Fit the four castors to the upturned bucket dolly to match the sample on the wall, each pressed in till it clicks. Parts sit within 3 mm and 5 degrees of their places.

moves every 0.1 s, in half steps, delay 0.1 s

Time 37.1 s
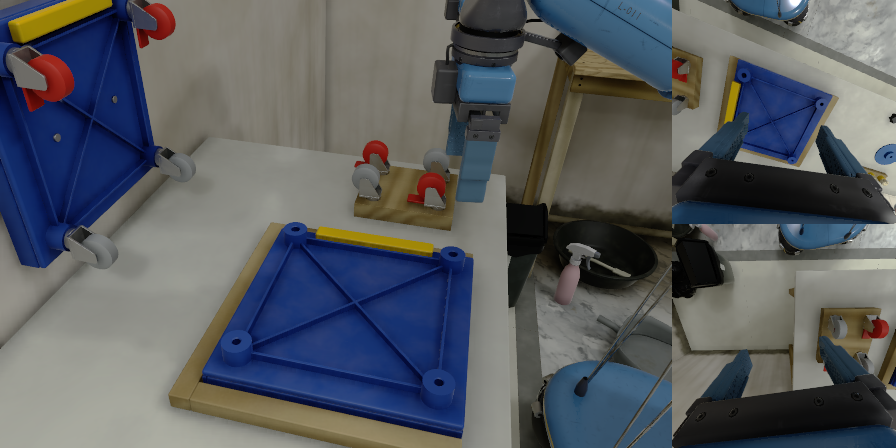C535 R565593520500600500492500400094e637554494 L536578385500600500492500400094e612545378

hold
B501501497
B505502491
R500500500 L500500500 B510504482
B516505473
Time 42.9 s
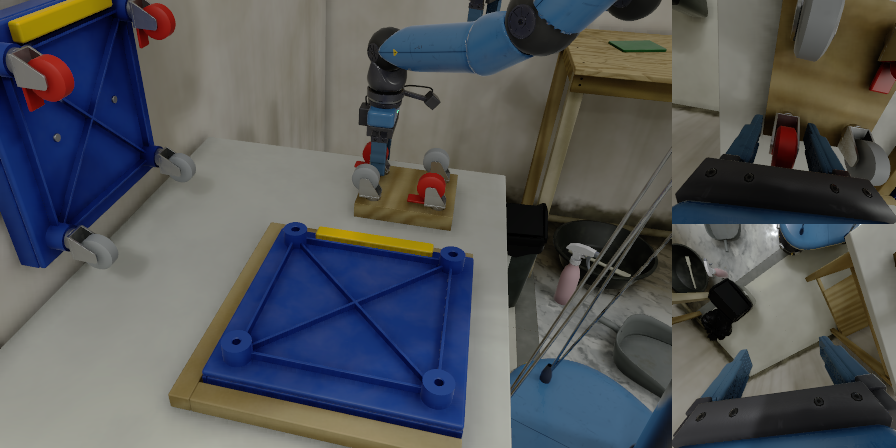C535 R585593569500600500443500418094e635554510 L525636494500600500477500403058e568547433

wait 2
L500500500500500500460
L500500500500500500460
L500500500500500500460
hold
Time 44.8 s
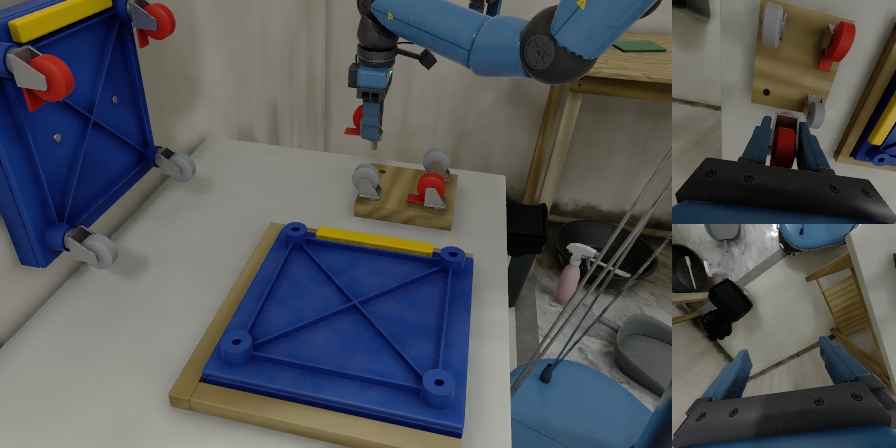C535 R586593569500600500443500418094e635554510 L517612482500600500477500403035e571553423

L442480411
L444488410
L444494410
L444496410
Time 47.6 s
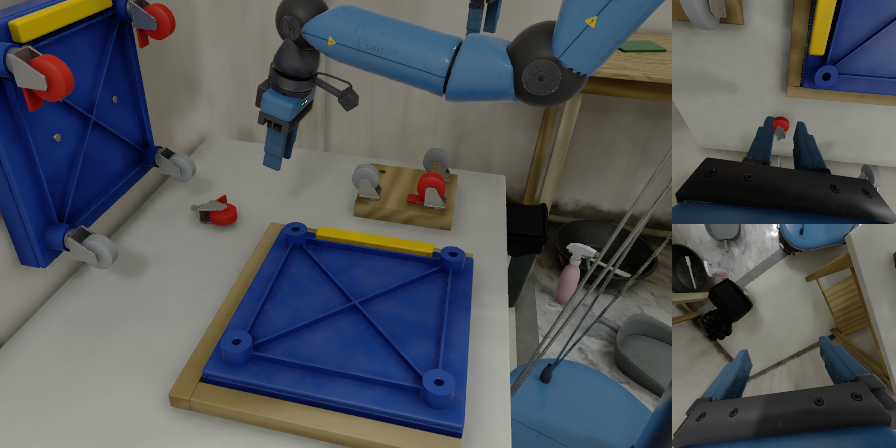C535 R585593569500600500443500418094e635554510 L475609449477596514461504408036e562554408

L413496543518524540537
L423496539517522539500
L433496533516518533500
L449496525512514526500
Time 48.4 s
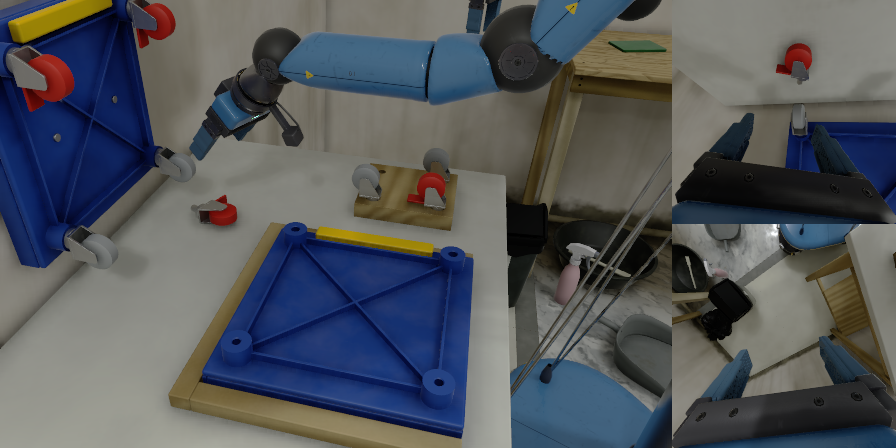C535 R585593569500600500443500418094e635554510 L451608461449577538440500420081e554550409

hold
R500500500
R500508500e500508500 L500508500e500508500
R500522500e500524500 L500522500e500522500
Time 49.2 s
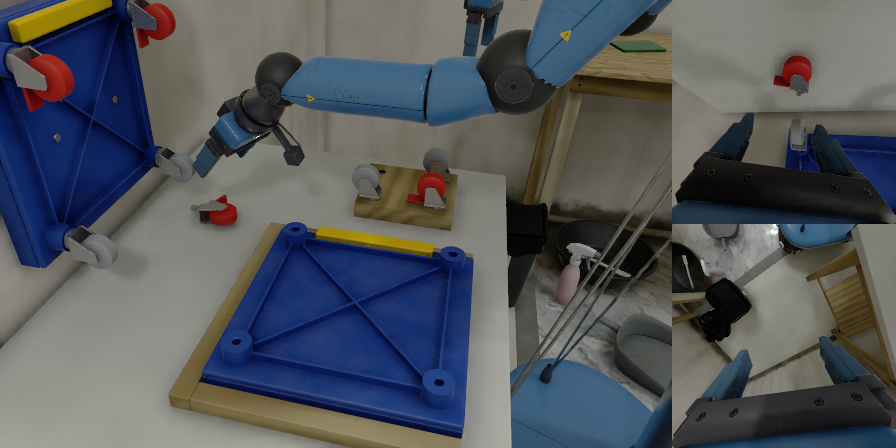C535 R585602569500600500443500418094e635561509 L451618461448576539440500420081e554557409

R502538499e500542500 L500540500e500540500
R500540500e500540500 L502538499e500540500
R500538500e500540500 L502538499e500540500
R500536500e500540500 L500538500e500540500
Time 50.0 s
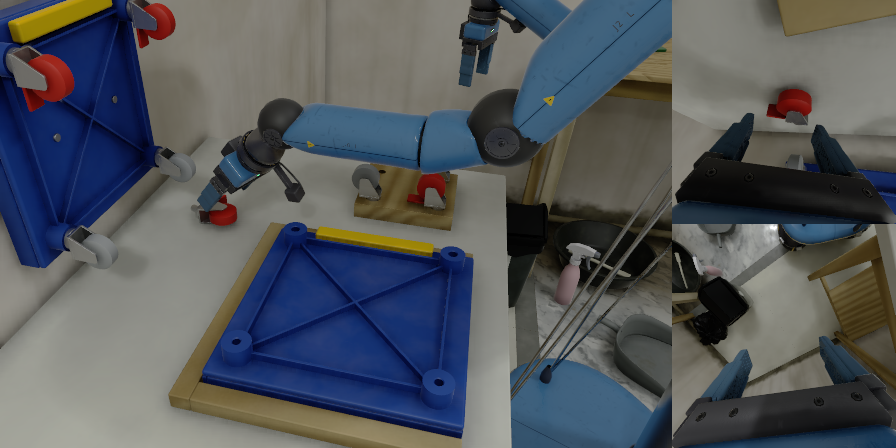C535 R585618569500600500443500418094e635579510 L451634461448577539440500420081e555575409

R502500499
R502502499
hold
hold
L497506502
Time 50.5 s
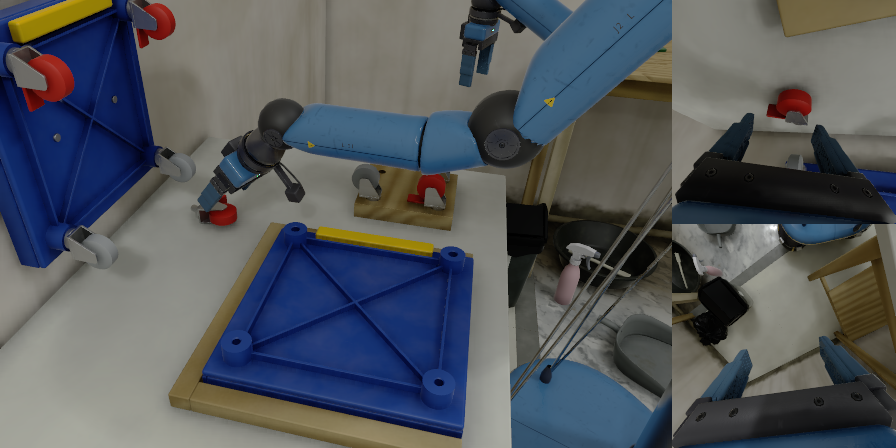C535 R586618569500600500443500418094e635579510 L451633461448576539440500420081e555575409

L490512504498498501500
L485518507498496501500
L482524509500494500500
L480528510500494500500
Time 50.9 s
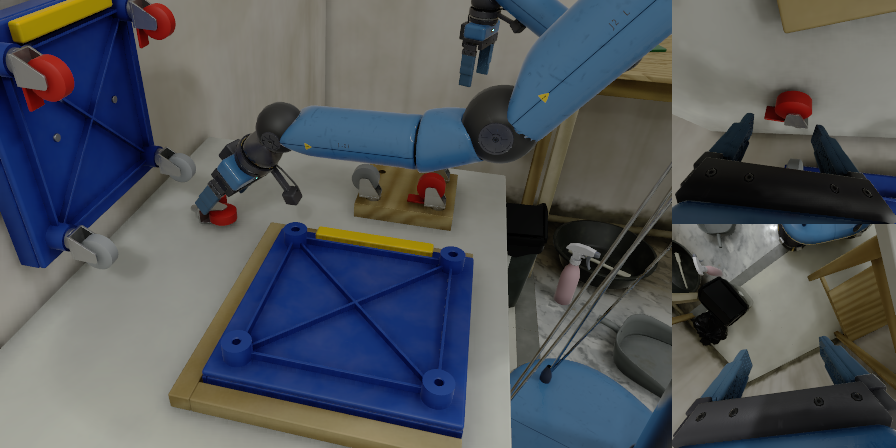C535 R585618569500600500443500418094e635579510 L449636462447576537442499419081e552574410

L479526508500496500500
L485518507500496500500
L490510504
L497506502
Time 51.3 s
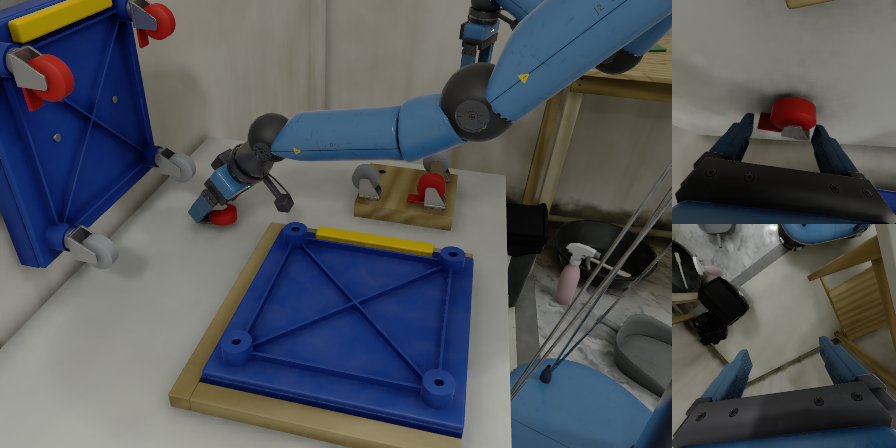C535 R585618569500600500443500418094e635579510 L445641464446576535445500417081e545568413

L500500500
hold
hold
L500500500500500500460
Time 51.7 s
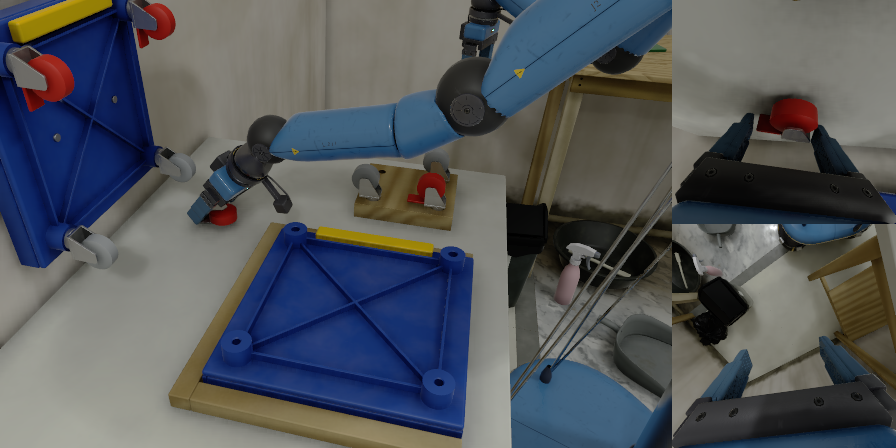C535 R585618569500600500443500418094e635579510 L445642464446577535445499416081e544567414

L500500500500500500460
L500498500500500500460
hold
L502500499500500500460
L502500499500500500490
L500500500500500500490
L500500500500500500490
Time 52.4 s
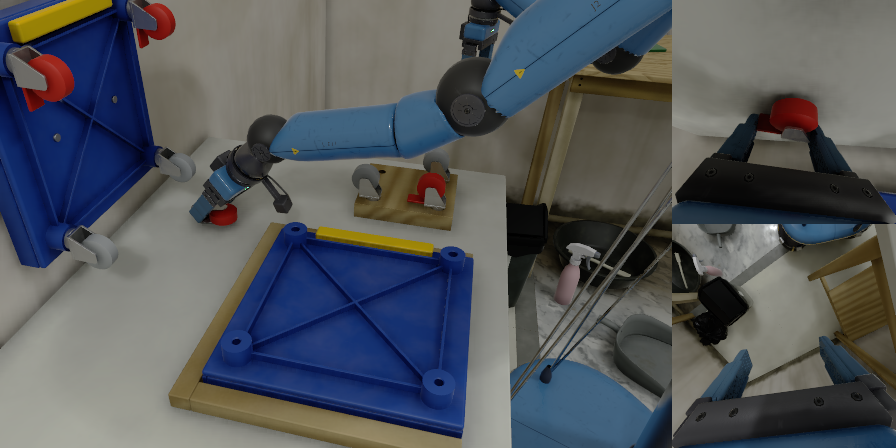C535 R585618569500600500443500418094e635579510 L444642464446577535445499416069e544567414

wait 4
R500498500
R500490500e500492500 L500490500e500490500
R500476500e500476500 L500476500e500476500
R500460500e500464500 L500458500e500464500
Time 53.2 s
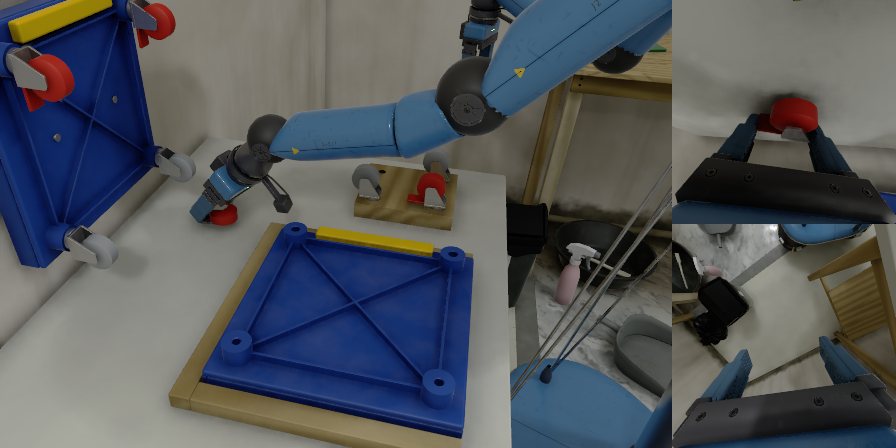C535 R585617569500600500443500418094e635579510 L445641464446577535445500416069e544566414

R502450499e498458501 L502446499e506464499
R502448499e498458501 L502446499e506464499
R502454499e498460501 L502454499e502462499
R500458500e500460500 L500458500e500460500
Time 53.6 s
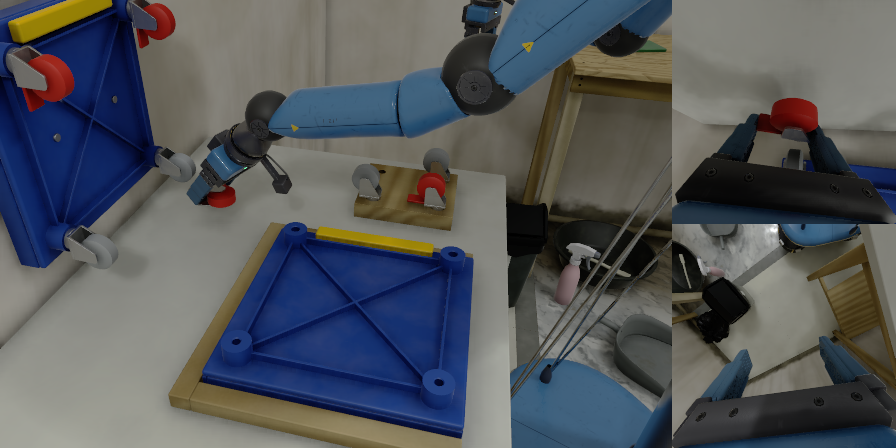C535 R585607569500600500443500418094e634570510 L445631464446577535445500416069e545559414

R500460500e500460500 L498460501e498458501
R500462500e500460500 L494452501e498458501
R502460499e500458500 L490442504e500458500
R503466498e502460499 L494452501e498456501
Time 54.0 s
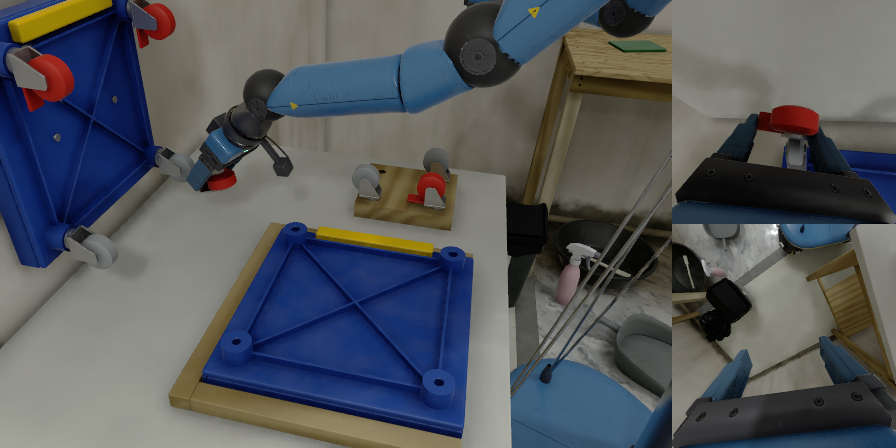C535 R585598569500600500443500418094e634561510 L445624464448578535445500416070e545549414

R502478499e502468496 L492462503e495460503
L489476502
hold
R500500500
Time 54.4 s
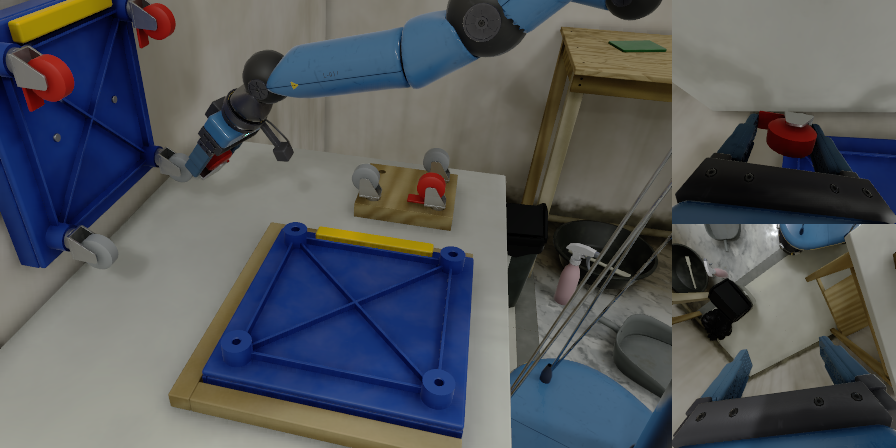C535 R586593569500600500443500418094e635554510 L446618464448578535445500416069e544542414

hold
hold
L494490499504494500500
L500490493507488493500
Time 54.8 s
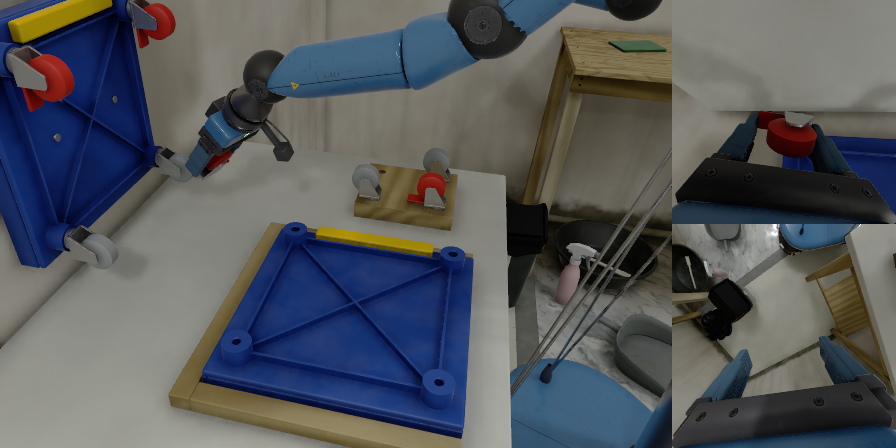C535 R586593569500600500443500418094e635554510 L446618464448578535445500416069e544542414

L509490485511480484500
L522494479515472472500
L529492475518468465500
L531490471519464462500
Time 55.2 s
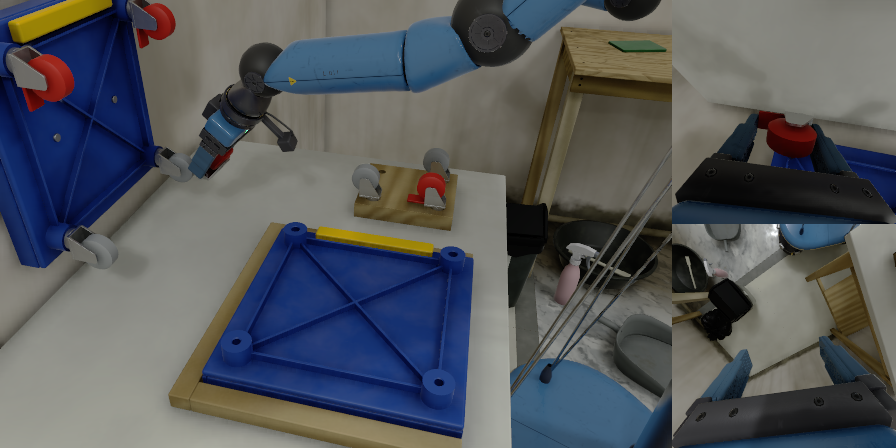C535 R585593569500600500443500418094e635554510 L448616461453582534459514410069e546544412

L532490473519464462500
L532490473519464462500
L532490473519464462500
L531490474520464461500
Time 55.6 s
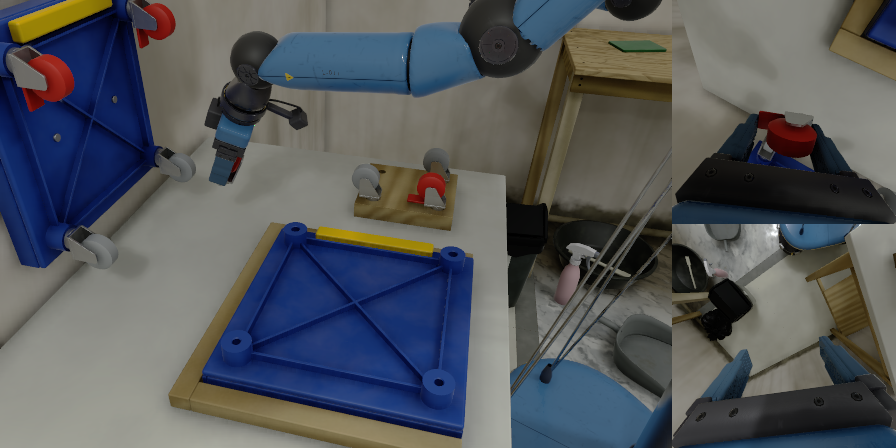C535 R585593569500600500443500418094e635554510 L455615455468588535492535407069e548546408

L532490475520464461500
L532488475520464461500
L532488475520464461500
L531488474519464462500
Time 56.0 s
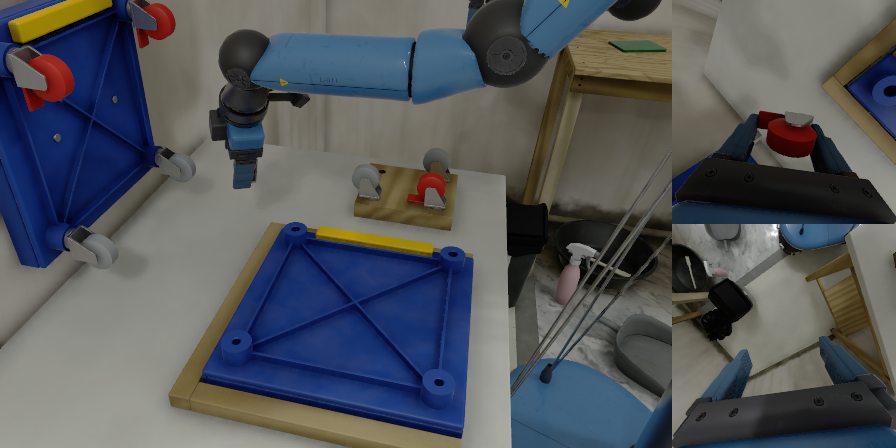C535 R585593569500600500443500418094e635554510 L462612450483589542529545416069e548547404

L529488475519464462500
L530486476519464462500
L530486476520464461500
L530486476520464461500
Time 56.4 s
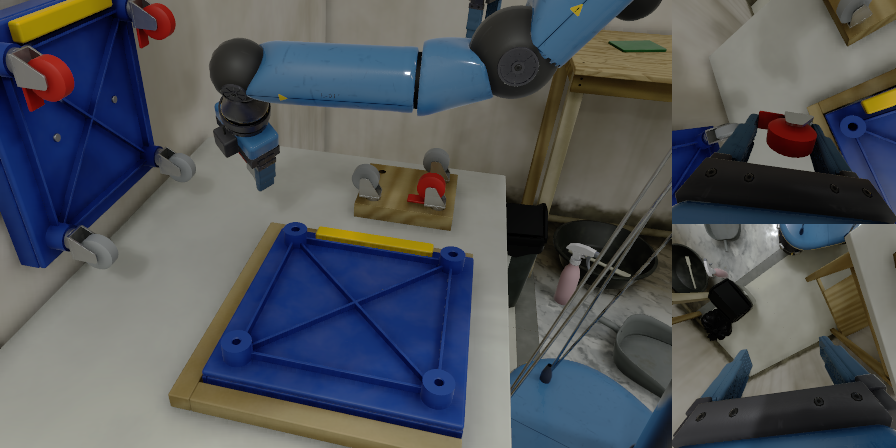C535 R585593569500600500443500418094e635554510 L468610444495585552564543436069e549549399

L528486477519464462500
L527486476519464462500
L527484476520464461500
L526486477520464464500
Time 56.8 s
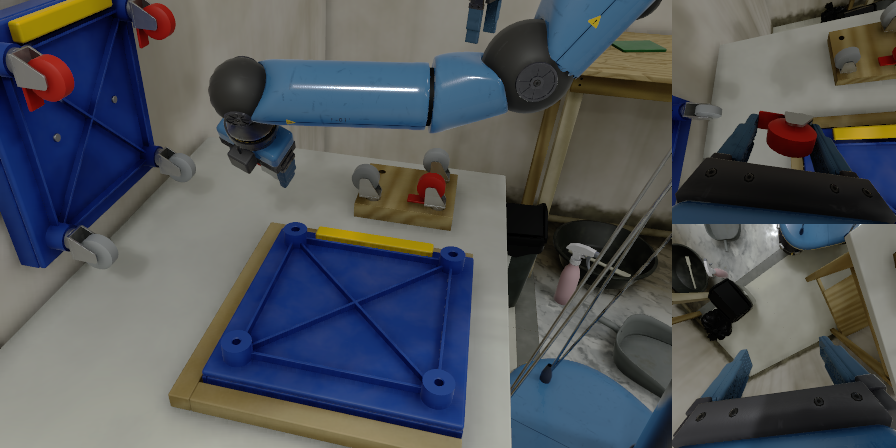C535 R585593569500600500443500418094e635554510 L475607439503576564589528463069e552551394

L522492479518468468500
L520500483515474472500
L514506489510482482500
L508508495505490490500
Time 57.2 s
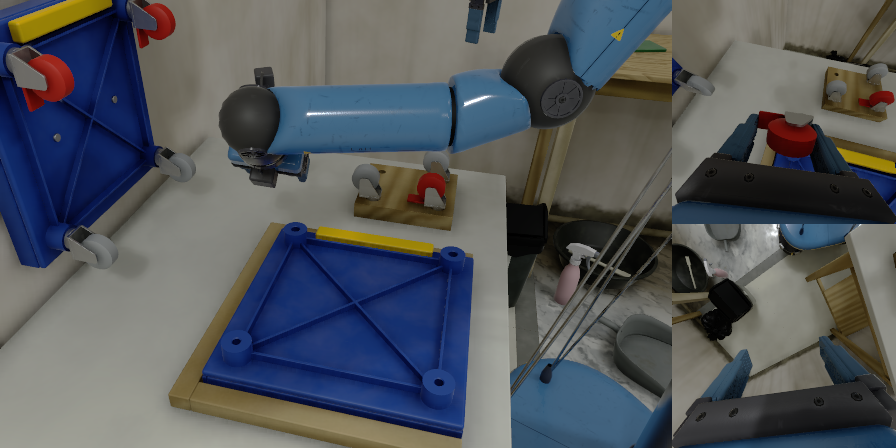C535 R585593569500600500443500418094e635554510 L480605434504566575599507489069e556553390

L502504496
hold
hold
hold
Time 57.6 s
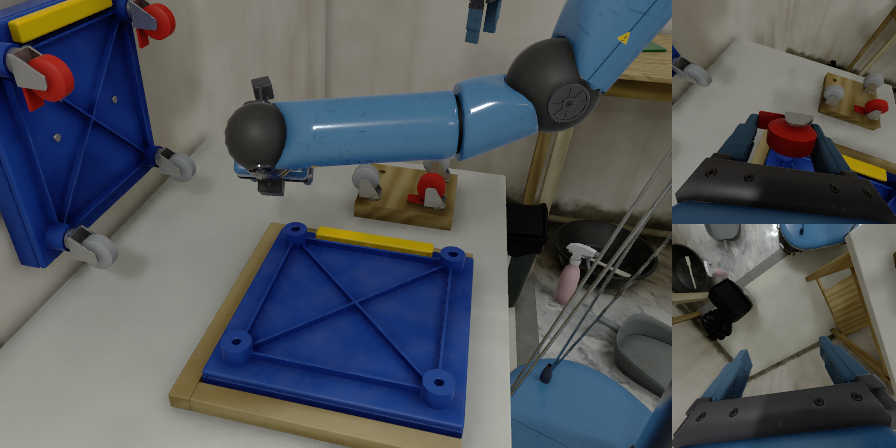C535 R585593569500600500443500418094e635554510 L481607433503564577600502494069e557554390

hold
L499500498494500501500
L498504497487502501500
L497508495476506503500
L496512490465508505500
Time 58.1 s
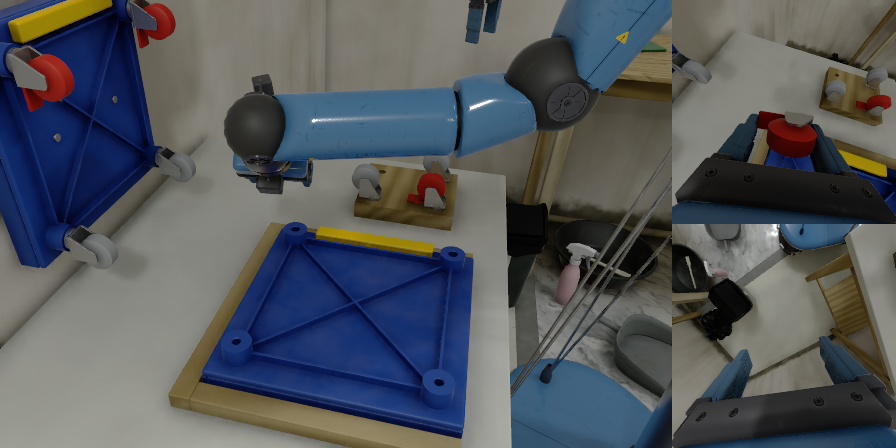C535 R585593569500600500443500418094e635554510 L480608433504569572600503492069e557554390

L495512489457510506500
L494512487452510506500
L493512485450510508500
L493512485453510508500
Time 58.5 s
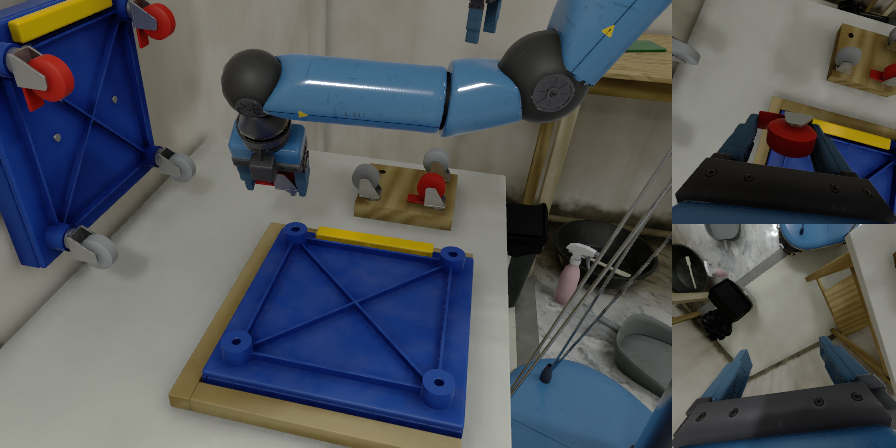C535 R585593569500600500443500418094e635554510 L479611430504589545599503484069e556553395

L493510485457510506500
L494508487461508506500
L496504490470506505500
L499502494481504503500
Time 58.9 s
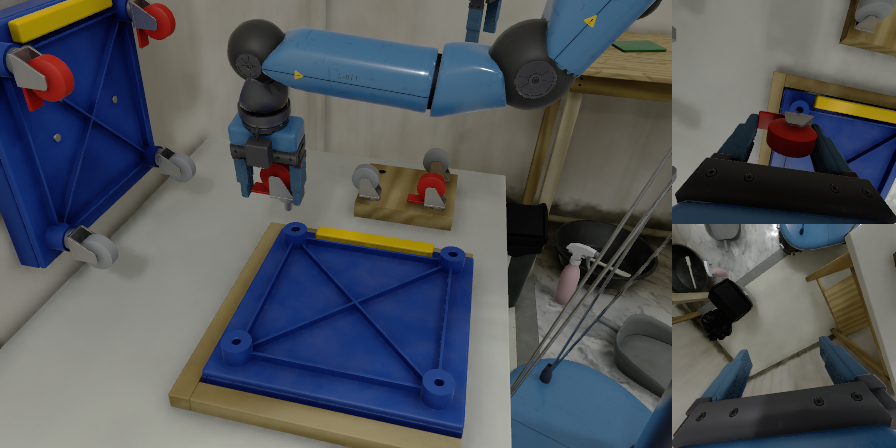C535 R585593569500600500443500418094e635554510 L478613427502599514597502476069e555552400

hold
hold
hold
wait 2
L510512508
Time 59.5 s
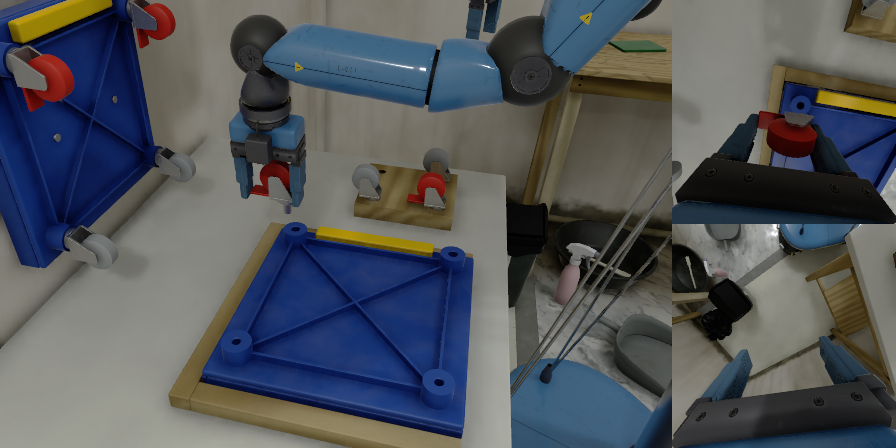C535 R585593569500600500443500418094e635554510 L477613427501600509597501475069e554552402

L517524515
L512528511
L504524502
L500522500
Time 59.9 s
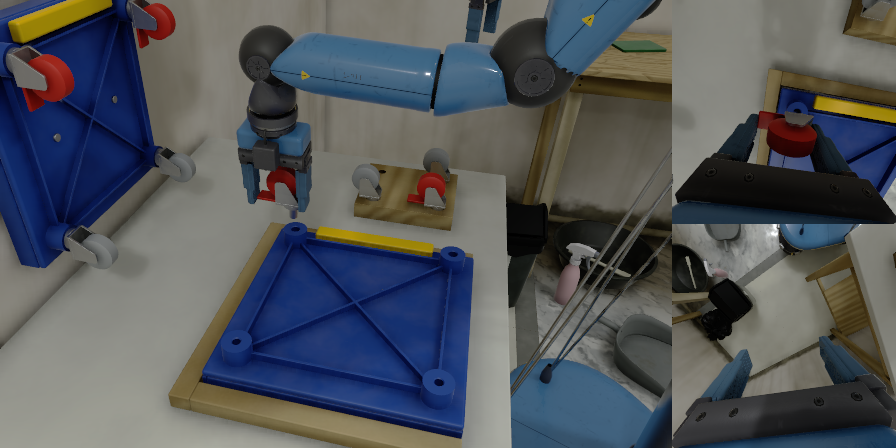C535 R585593569500600500443500418094e635554510 L480618429501600509597501475069e556552402

L500520500
L500516500
L500514500
L500512500
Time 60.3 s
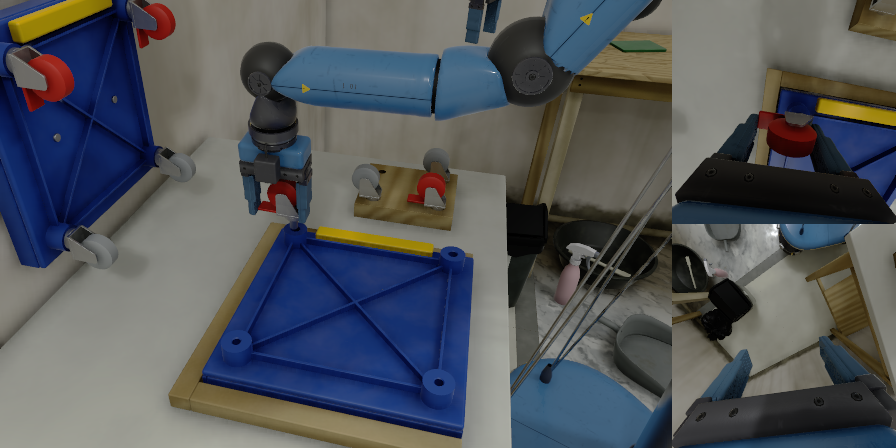C535 R585593569500600500443500418094e635554510 L479622429501600509597501475069e555552403

L502516499
hold
hold
hold
